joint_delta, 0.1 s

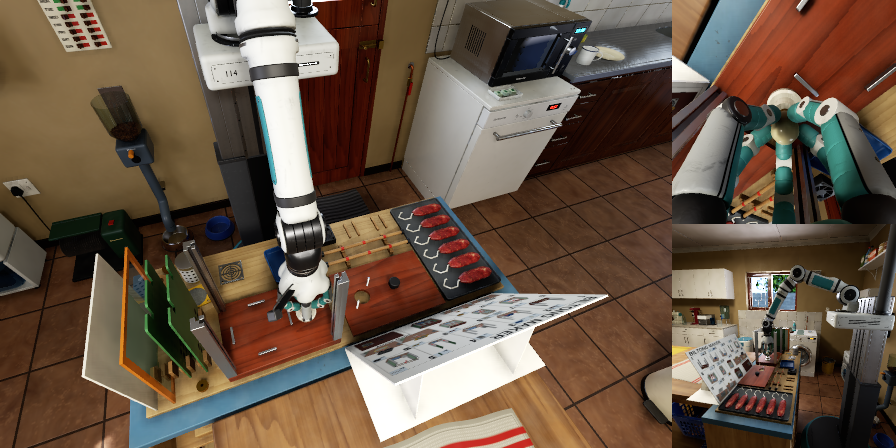R joints 2 61 91 0 28 -170, 615 -21 99, 0 0 -100, -98 21 0, 24, tips 0 -19 146, 19 -6 146, 13 17 147, -12 16 147, -18 -6 147. Torso joints 987. Base. Camera 940 -98 757, -60 25 -76, 35 94 4

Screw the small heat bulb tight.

R500500500499501556485t500507497i489504494m493491495r508490493l512504494 B500500500
